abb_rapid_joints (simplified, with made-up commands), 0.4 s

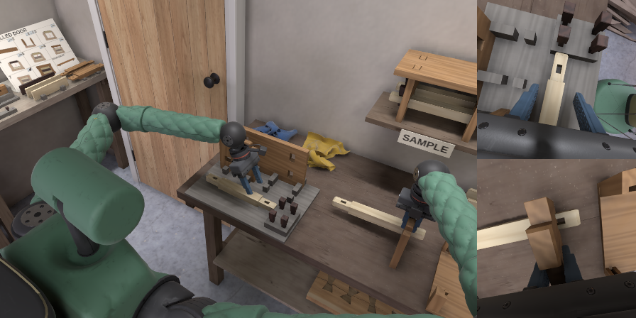R joints -46 115 42 99 105 -81 25, 743 -551 122, 0 -1 -100, -1 -100 1, 20. L joints 90 36 -85 116 96 -69 -11, 660 -44 94, 0 -43 -90, -100 1 0, 58. Torso joints 497. Base. Camera -152 -512 989, 64 42 -64, 55 -84 0
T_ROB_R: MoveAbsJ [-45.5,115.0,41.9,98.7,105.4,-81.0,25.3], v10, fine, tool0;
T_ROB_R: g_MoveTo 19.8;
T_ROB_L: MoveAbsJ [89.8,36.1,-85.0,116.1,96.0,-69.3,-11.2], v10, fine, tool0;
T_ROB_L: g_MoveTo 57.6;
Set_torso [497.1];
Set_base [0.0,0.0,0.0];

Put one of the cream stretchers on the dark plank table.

T_ROB_R: MoveAbsJ [-45.7,114.8,42.0,98.6,105.6,-80.8,25.0], v10, fine, tool0;
T_ROB_R: g_MoveTo 0.0;
T_ROB_L: MoveAbsJ [87.7,42.5,-84.4,118.3,96.6,-69.9,-15.8], v200, fine, tool0;
Set_base [0.0,-0.1,0.0];
